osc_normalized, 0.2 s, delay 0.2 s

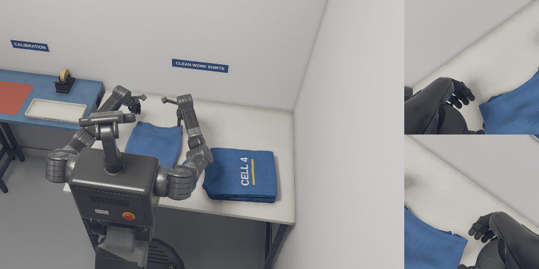R 624 -116 893, -21 10 -97, 98 2 -20, 54, tips 15 12 124, 21 81 125, 4 82 125, -13 82 122, -28 83 109. L 622 118 893, -21 -10 -97, -98 2 21, 54, tips 15 -13 125, 21 -82 125, 4 -82 125, -13 -82 121, -28 -84 109. Base. Camera -773 -375 2444, 65 6 -76, 14 -99 4

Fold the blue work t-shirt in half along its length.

[0.040, 0.011, -0.059, -0.021, 0.062, 0.012, -0.06, 0.000, 0.020, 0.000, 0.000, -0.014, 0.000, 0.000, -0.013, 0.000, 0.000, -0.017, 0.000, 0.000, -0.014, 0.000, 0.046, -0.010, -0.062, 0.021, 0.061, 0.001, -0.07, -0.001, -0.014, 0.000, 0.000, 0.014, 0.001, 0.000, 0.011, 0.000, 0.000, 0.011, 0.000, -0.001, 0.008, 0.001, 0.000, 0.000, 0.000]
